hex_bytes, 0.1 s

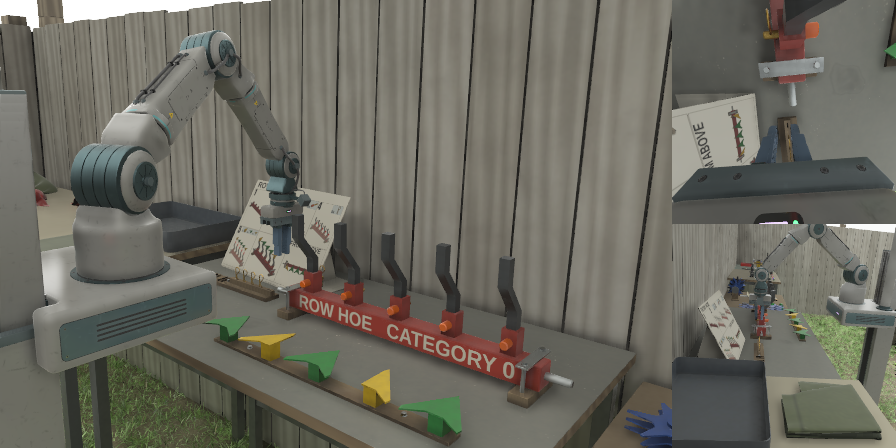R -133 408 1502, -1 100 -1, -66 -2 -75, 18. Base. Camera 552, 0 22 98, 100 -2 0

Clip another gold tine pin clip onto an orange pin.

71881185C8097FF803D58800800800
